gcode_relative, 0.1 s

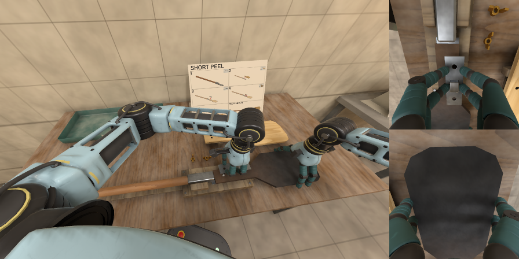R 468 -279 861, 0 0 -100, -91 -42 0, 112, tips 19 -77 124, 19 76 125, -19 77 125, -19 -77 125. L 373 -43 903, 0 -1 -100, 90 43 0, 17, tips 19 17 131, 19 -16 131, -19 -16 131, -19 17 131. Base. Head 17 49. Camera 127 22 1358, 63 20 -75, 30 -96 0

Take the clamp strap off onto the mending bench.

T1 M100 (thumb) 0.0 -1.2 -0.8
T1 M100 (index) 0.0 1.9 -0.2
T1 M100 (middle) 0.0 2.0 -1.0
T1 M100 (ring) 0.0 -2.0 0.0
T2 G91 G1 X16.7 Y3.7 Z-2.0 A0.0 B0.0 C0.0 S2.5
